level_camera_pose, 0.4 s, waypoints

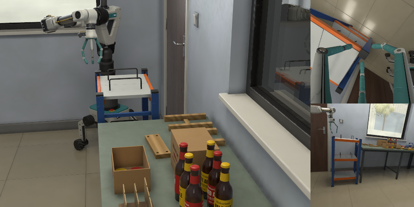R -402 645 2576, 4 98 -20, -16 21 97, 69, tips 0 -41 200, 35 20 200, -36 20 200. Base. Camera 1620, 0 34 94, 100 1 0
R400661894504598480484521597069t500500500i500500500m500500500 B500500500

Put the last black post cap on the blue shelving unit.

R390648890506590457485543589070
